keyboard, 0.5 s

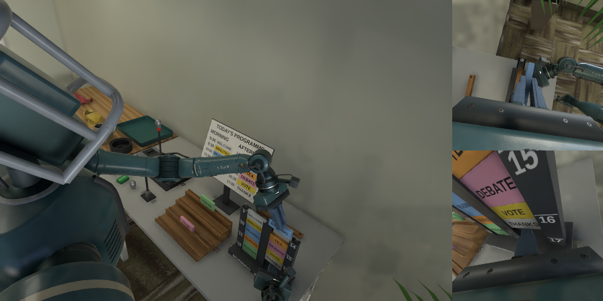R 214 833 559, 17 42 89, 93 24 -29, 0. L 207 609 558, 38 85 -36, -69 0 -72, 11. Base. Camera 897, 3 54 84, 100 -6 0

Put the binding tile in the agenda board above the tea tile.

L> d14 f16 w14 x11
